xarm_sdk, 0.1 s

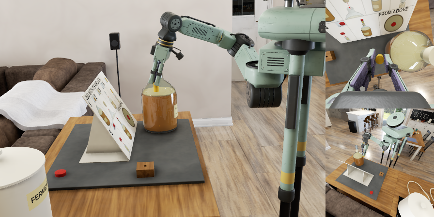R 674 -6 270, 29 9 -95, 27 -96 -1, 21. Base. Camera -61 1311 633, 45 -84 -31, -89 -46 -4
arm.set_servo_cartesian([674.4, -5.6, 269.5, -179.7, -17.9, 15.6])
arm.set_gripper_position(145)
base.move(0.0, 0.0, 0.0)

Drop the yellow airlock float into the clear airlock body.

arm.set_servo_cartesian([685.3, -26.5, 318.7, -179.9, -18.0, 15.6])
arm.set_gripper_position(0)
base.move(-0.1, -0.1, 0.0)
